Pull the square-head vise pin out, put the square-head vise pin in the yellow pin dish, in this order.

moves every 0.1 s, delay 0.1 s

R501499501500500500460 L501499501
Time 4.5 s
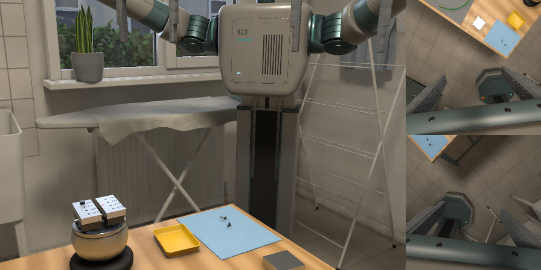C514 R470500502500600500405500532128e409449559 L564504423500600500405500532128e637450465

R500500497499501500460
R499502489499502501460
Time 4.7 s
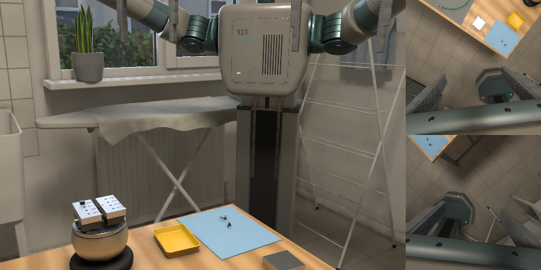C514 R470500502500600500405500532111e409449559 L564504423500600500405500532128e637450465

R497507474497504503460
R495512456495507505460
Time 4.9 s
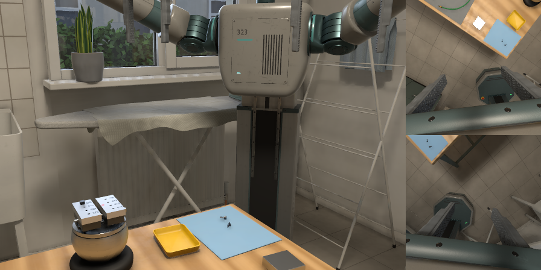C514 R469501500500600499406500533072e409449559 L564504423500600500405500532128e637450465

R493516441493510506474e516502467
R492518433491511507500e519502464
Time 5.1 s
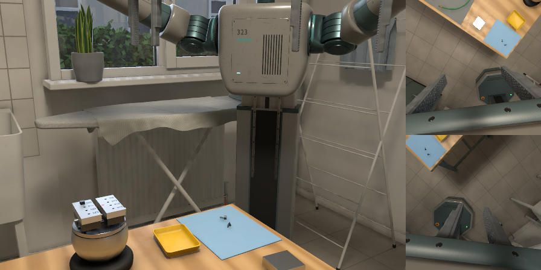C514 R468503492497600497407498537033e411449555 L564504423500600500405500532128e637450465

R491520431491511507500e521503462
R491521430490511507500e523506460
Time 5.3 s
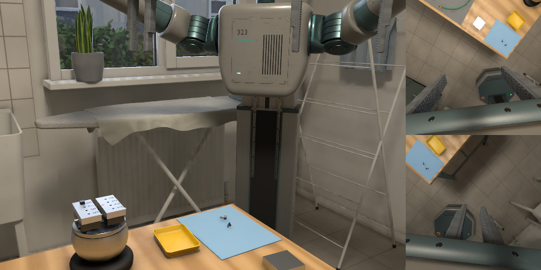C514 R467506481493600493410497543031e414449549 L564504423500600500405500532128e637450465

R490521430490512507500e524508460
R490522430490512508500e527510458
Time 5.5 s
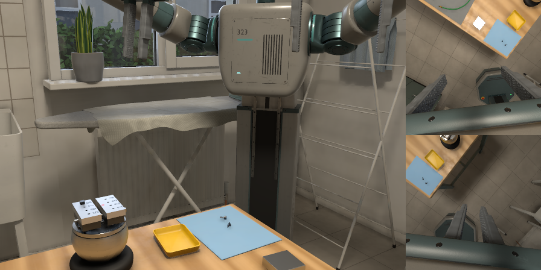C514 R466510469489599489413495549031e417450543 L564504423500600500405500532128e637450465

R490523430490512508500e529511458
R490525431490511508500e531513458
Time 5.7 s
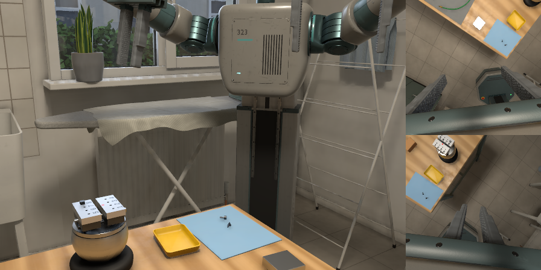C514 R464514457484598485417494556031e422451536 L564504423500600500405500532128e637450465

R490526431490511508500
R490526432490512508500
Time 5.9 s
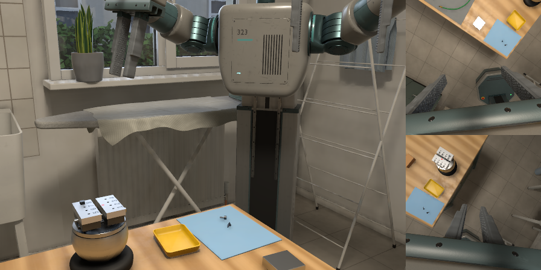C514 R462518446478596482421494561031e427453530 L564504423500600500405500532128e637450465

R490528433490512508500
R490529434490512508500
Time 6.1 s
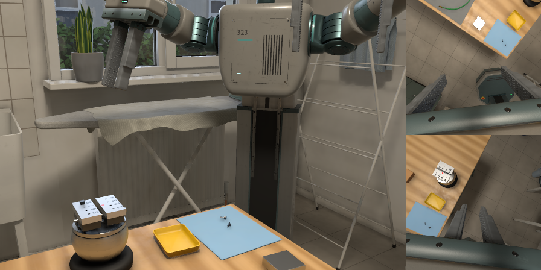C514 R461523434473594479426493567031e432456523 L564504423500600500405500532128e637450465

R490531435489511508500
R490534436489511507500
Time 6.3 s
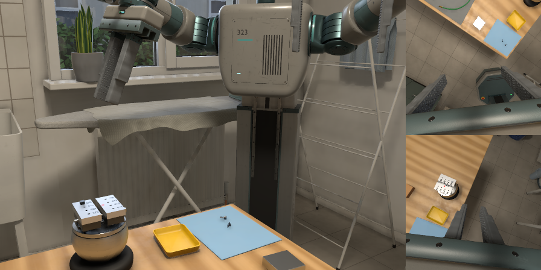C514 R459528423468592477431494572031e439459516 L564504423500600500405500532128e637450465

R490536438489511507500
R491539440490511508500
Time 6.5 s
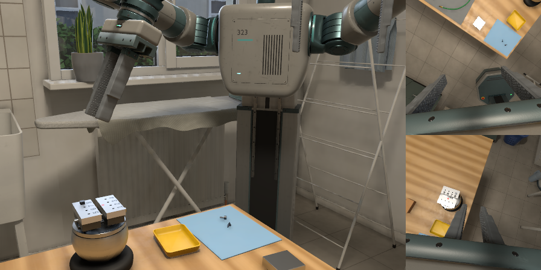C514 R458534412463589474436495577031e446464509 L564504423500600500405500532128e637450465

R492539447491511508500
R493538455491510507500
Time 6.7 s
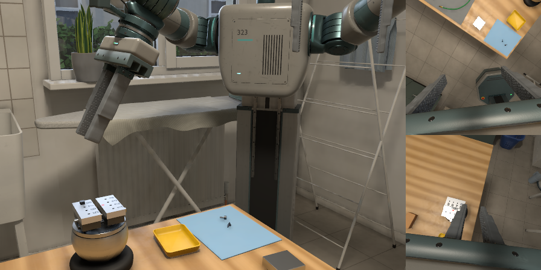C514 R456540402457586473441497581031e454471503 L564504423500600500405500532128e637450465

R494531467493507506500
R496522478494505504500
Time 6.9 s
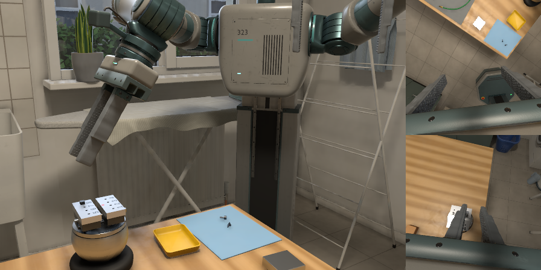C514 R455547395453584472446498584031e464479498 L564504423500600500405500532128e637450465

R497512488
hold
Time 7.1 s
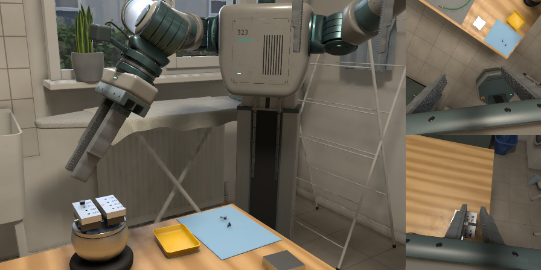C514 R455551391450582471449499586031e471484495 L564504423500600500405500532128e637450465

R498501500
hold
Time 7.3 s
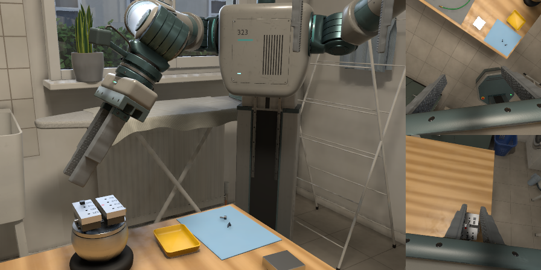C514 R454551390450581471449500586031e474486494 L564504423500600500405500532128e637450465

hold
hold
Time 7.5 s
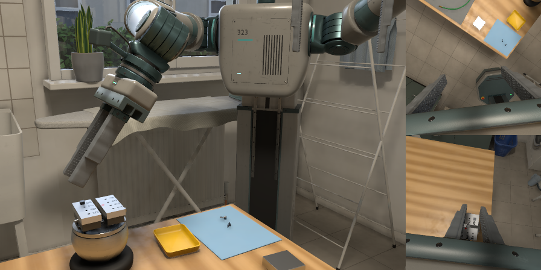C514 R454551390449581470449500586031e474487494 L564504423500600500405500532128e637450465

L499499502
hold
R500498504
R500498505
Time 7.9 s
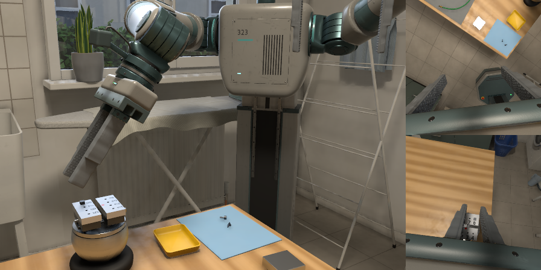C514 R454552390449581470449500586031e474487494 L564504423500600500405500532128e637450465

R499498505
hold
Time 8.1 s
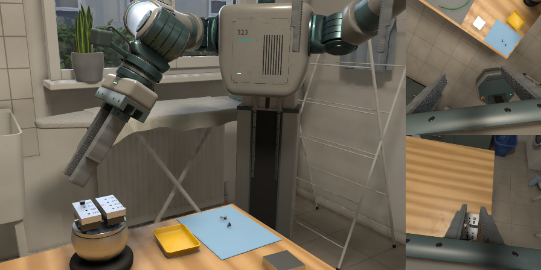C514 R455551390449581470449500586031e473486494 L564504423500600500405500532128e637450465

hold
hold
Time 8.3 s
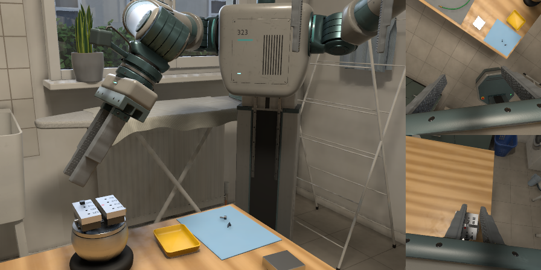C514 R454551391449581470449500586031e472486494 L564504423500600500405500532128e637450465

R500499503
R500504505
R500510507
R500516509
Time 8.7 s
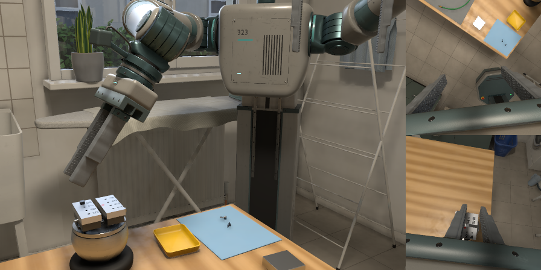C514 R454552391449581470449500586031e472486495 L564504423500600500405500532128e637450465

R500519509
R500518507
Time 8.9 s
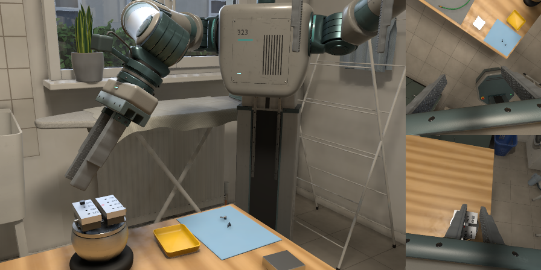C514 R454554392449581470449500586031e470486495 L564504423500600500405500532128e637450465

R500516505
R500511503
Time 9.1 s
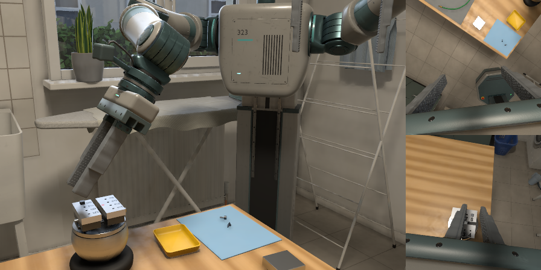C514 R455558393449581470449500586031e469488495 L564504423500600500405500532128e637450465

R500507502
hold
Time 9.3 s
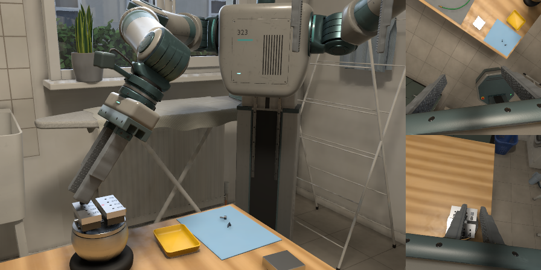C514 R455560393449581470449500586031e469489495 L564504423500600500405500532128e637450465

hold
hold
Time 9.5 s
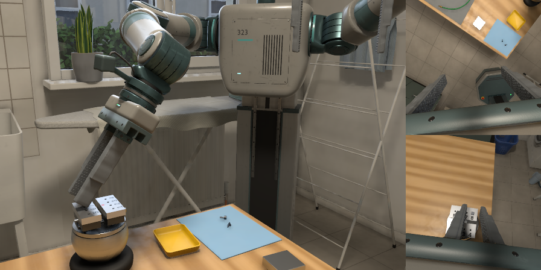C514 R455561393449581470449500586031e469490495 L564504423500600500405500532128e637450465

R499499503500500500470
hold
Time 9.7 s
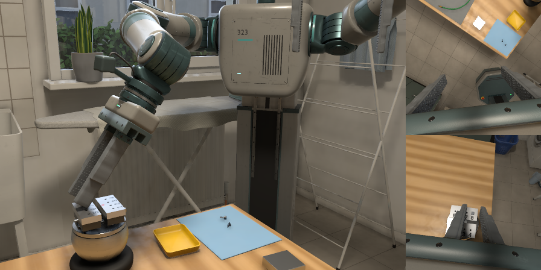C514 R455561393449581470449500586031e469490495 L564504423500600500405500532128e637450465

hold
hold
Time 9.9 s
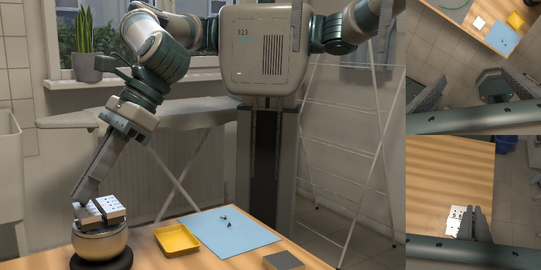C514 R455561393449581470449500586006e469490495 L564504423500600500405500532128e637450465

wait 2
R499497502
R499494503
R499490503
R499485503
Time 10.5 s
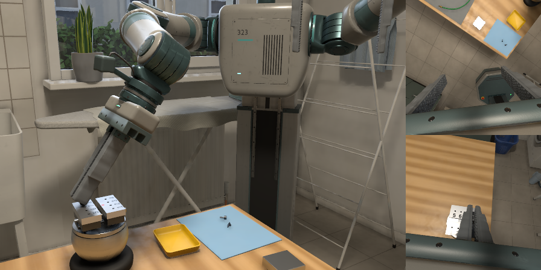C514 R455561393450581471449500586006e469490495 L564504423500600500405500532128e637450465

R499482503
R500484503
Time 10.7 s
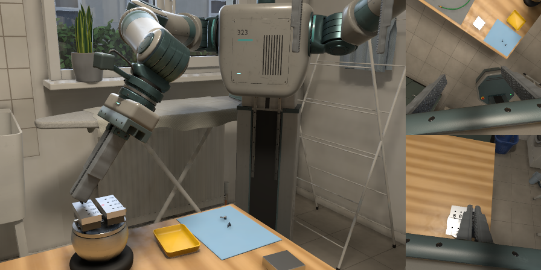C514 R455559393450581470449500586006e468488495 L564504423500600500405500532128e637450465

R501491502
hold
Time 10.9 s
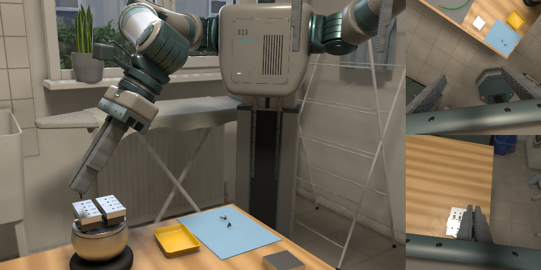C514 R454556393449581470449500586006e468487496 L564504424500600500405500532128e637450465

R500498501
hold
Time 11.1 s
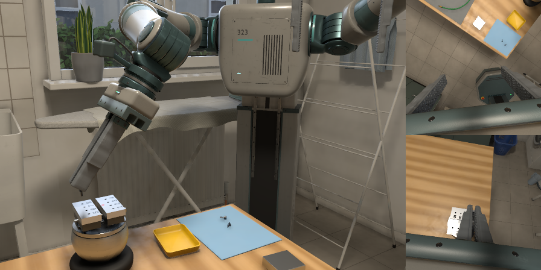C514 R455555393449581470449500586006e469486495 L564504423500600500405500532128e637450465

hold
hold
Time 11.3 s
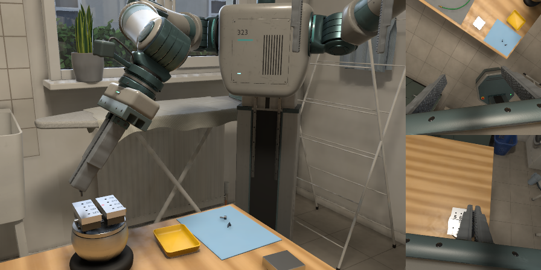C514 R455555393449581470449500586006e469486495 L564504423500600500405500532128e637450465

R506497505
R515497509
R531497515
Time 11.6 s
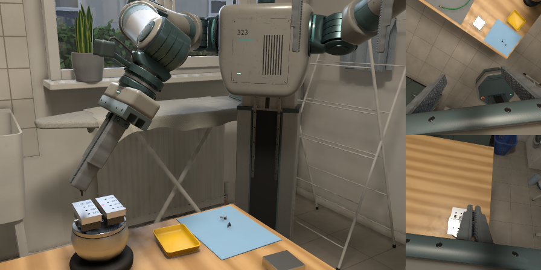C514 R455555393449581470449500586006e469486495 L564504423500600500405500532128e637450465

R544499521
R554504525
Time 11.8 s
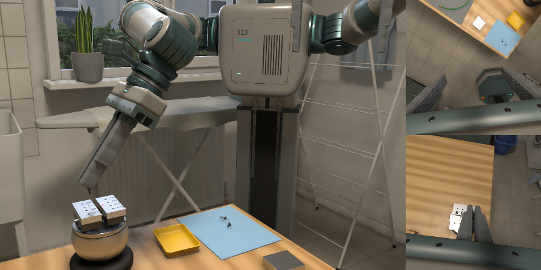C514 R459555395449581470449500586006e468484496 L564504423500600500405500532128e637450465

R557511526
R555520525
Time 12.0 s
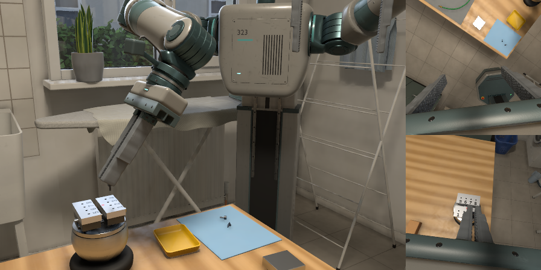C514 R468555398449581470449500586006e468482496 L564504423500600500405500532128e637450465

R550529523
R542540520
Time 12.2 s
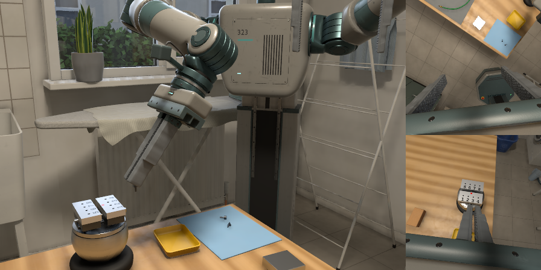C514 R477558403449581470449500586006e470482495 L564504423500600500405500532128e637450465

R534548516
R524551512
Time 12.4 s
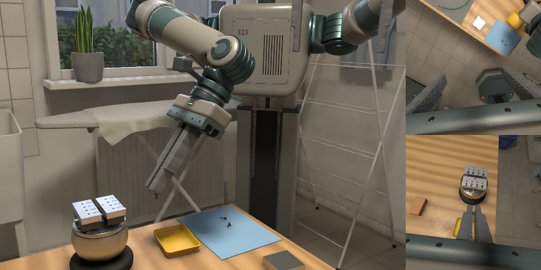C514 R485564406449581470449500586006e473485494 L564504423500600500405500532128e637450465

R516548508
R507537505
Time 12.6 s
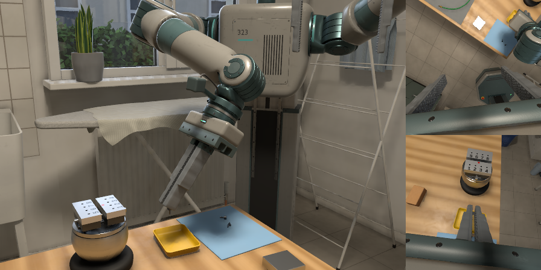C514 R490573408449581471449499586006e476490493 L564504423500600500405500532128e637450465

R503526503
R501515502
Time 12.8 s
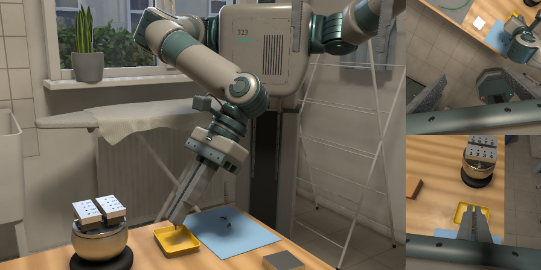C514 R491580409449581471449499586006e478494493 L564504423500600500405500532128e637450465

R500509502
hold
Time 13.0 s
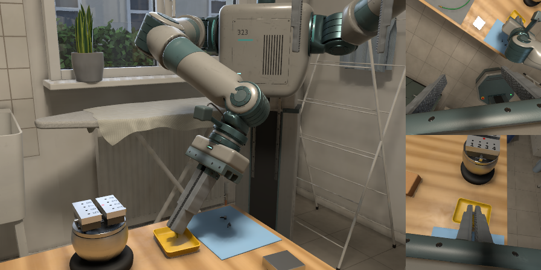C514 R492583409449581471449500586006e479497493 L564504423500600500405500532128e637450465

hold
hold
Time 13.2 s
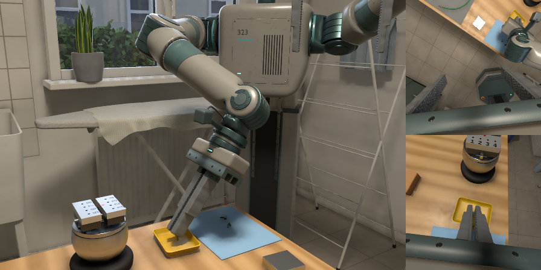C514 R492584409449581470449500586006e479497493 L564504423500600500405500532128e637450465

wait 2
R499499501
hold
R499499500
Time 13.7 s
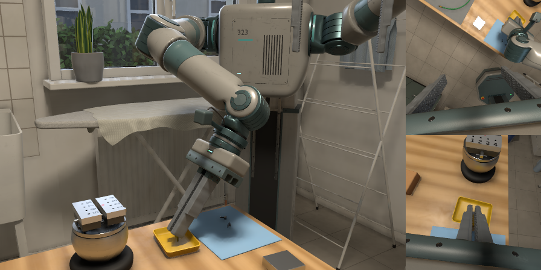C514 R492585409449581470449500586006e479497493 L564504423500600500405500532128e637450465

hold
R499499501
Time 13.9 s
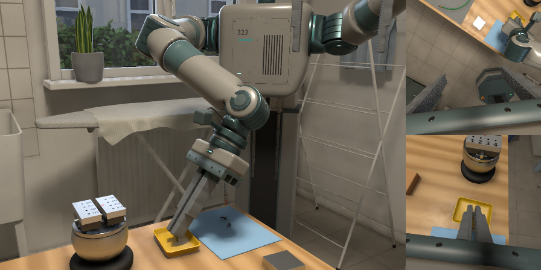C514 R492585409449581470449500586006e479497493 L564504423500600500405500532128e637450465

hold
hold
R499499502499500500520
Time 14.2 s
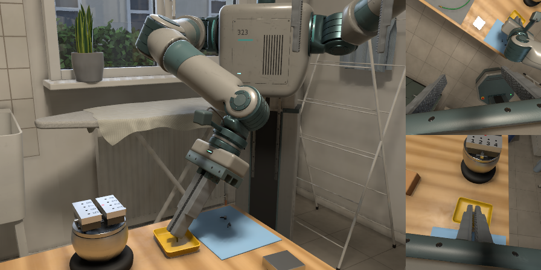C514 R492585409449581470449500586006e479498493 L564504423500600500405500532128e637450465

hold
hold
